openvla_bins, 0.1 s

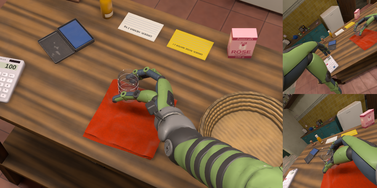R -38 -10 1029, -75 -10 65, 49 -75 45, 49, tips 15 11 148, 23 73 144, 6 76 144. L -362 -23 888, 2 53 85, -48 75 -46, 118, tips 15 27 141, 23 -110 144, 6 -110 144. Camera 1637, -2 -53 -85

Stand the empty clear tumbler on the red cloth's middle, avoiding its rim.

129 135 127 128 128 128 73 128 128 128 128 128 128 128 128 128 128 128 128 128 128 128 255 128 128 128 128 128 128 128 128 128
